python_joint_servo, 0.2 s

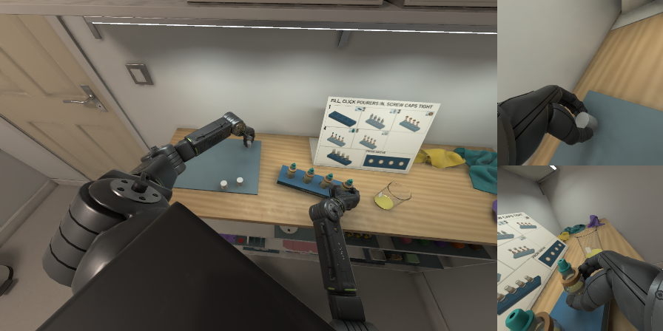R joints 14 -1 -34 83 -55 -60 144, 598 -69 906, 84 28 -45, 32 -95 0, 31, tips 13 17 105, 20 60 105, 5 60 105, -8 34 55, -18 33 49. L joints 33 46 -32 72 46 -51 13, 601 399 885, -1 0 -100, -100 -5 1, 23, tips 13 -20 105, 20 -55 105, 6 -55 106, -8 -34 55, -18 -33 50. Torso joints 812. Base. Head 36 52. Camera 114 46 1474, 50 36 -79, 59 -81 0
right.servo_j([0.239, -0.012, -0.594, 1.455, -0.959, -1.056, 2.512])
right.gripper.move(0.031)
right.move_thumb(0.013, 0.017, 0.105)
right.move_index(0.020, 0.060, 0.105)
right.move_middle(0.005, 0.060, 0.105)
right.move_ring(-0.008, 0.034, 0.055)
right.move_little(-0.018, 0.033, 0.049)
left.servo_j([0.573, 0.804, -0.565, 1.257, 0.796, -0.887, 0.232])
left.gripper.move(0.023)
left.move_thumb(0.013, -0.020, 0.105)
left.move_index(0.020, -0.055, 0.105)
left.move_middle(0.006, -0.055, 0.106)
left.move_ring(-0.008, -0.034, 0.055)
left.move_little(-0.018, -0.033, 0.050)
torso.move(0.812)
base.move(0.000, 0.000, 0.000)
head.move(0.626, 0.910)

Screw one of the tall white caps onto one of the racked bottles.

right.gripper.move(0.015)
right.move_thumb(0.016, 0.047, 0.095)
right.move_index(0.019, 0.046, 0.101)
right.move_middle(0.004, 0.046, 0.100)
right.move_ring(-0.008, 0.034, 0.053)
right.move_little(-0.018, 0.033, 0.048)
left.gripper.move(0.007)
left.move_thumb(0.014, -0.032, 0.102)
left.move_index(0.019, -0.051, 0.104)
left.move_middle(0.005, -0.048, 0.103)
left.move_ring(-0.008, -0.034, 0.054)
